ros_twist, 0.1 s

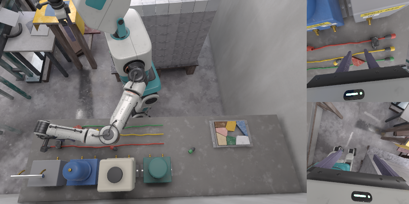R 330 -220 325, 0 0 -100, 0 -100 0, 128. L 529 348 84, -1 -1 -100, 95 -33 -1, 50. Camera 136 699 1120, -14 -37 -92, -95 32 2

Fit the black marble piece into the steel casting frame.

right_twist: {linear: {x: 0.000, y: 0.000, z: 0.000}, angular: {x: 0.00, y: 0.00, z: 0.00}}
right_gripper: {position: 0.128}
left_twist: {linear: {x: 0.211, y: -0.062, z: -0.013}, angular: {x: -0.01, y: 0.01, z: 0.22}}
left_gripper: {position: 0.050}
